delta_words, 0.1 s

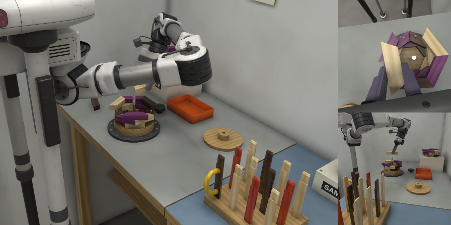R -58 537 1204, -29 91 -29, -69 2 72, 25. Base. Camera 1587, 2 47 88, 100 -5 0

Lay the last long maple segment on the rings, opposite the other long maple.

R right 15 down 26 near 1 ccw 10 close 25
